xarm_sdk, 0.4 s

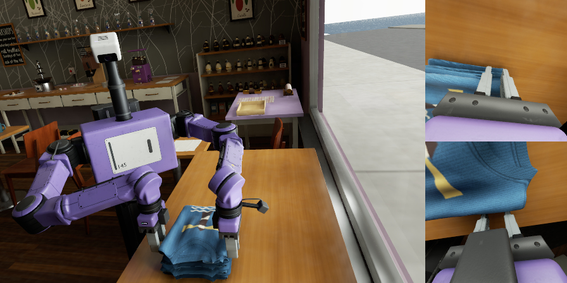R 490 -53 873, 0 0 -100, 77 -64 0, 36. L 649 114 876, 0 -1 -100, 77 -64 0, 22. Base. Camera 1216 -183 1444, -84 41 -35, 47 88 -11
right.set_servo_cartesian([490.3, -53.1, 872.5, -179.8, -0.1, 49.9])
right.set_gripper_position(322)
left.set_servo_cartesian([649.0, 114.0, 875.7, 179.9, 0.4, 50.1])
left.set_gripper_position(202)
base.move(0.0, 0.0, 0.0)

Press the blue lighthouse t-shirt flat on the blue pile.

right.set_servo_cartesian([492.4, -50.6, 872.2, -179.8, -0.2, 50.0])
left.set_servo_cartesian([645.3, 109.8, 875.5, 179.9, 0.4, 50.1])
